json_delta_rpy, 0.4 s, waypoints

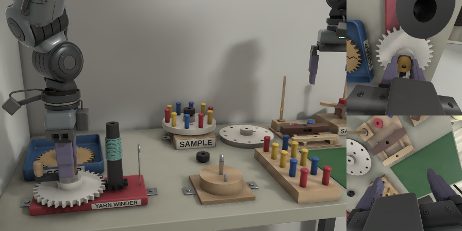R 391 28 185, 0 0 -100, 0 -100 0, 94. L 15 583 71, 0 0 -100, -96 -28 0, 29. Base. Camera -595 263 388, 94 17 -31, 18 -98 0

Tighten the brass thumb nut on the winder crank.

{"right": {"position": {"x": -0.4, "y": -0.5, "z": -0.2}}, "left": {"position": {"x": 0.1, "y": -1.2, "z": 0.1}, "rotation": {"roll": -0.1, "pitch": 0.0, "yaw": -1.4}, "grip": 0.46}, "base": {"forward": 0.2, "left": 0.0, "turn_left": 0.0}}
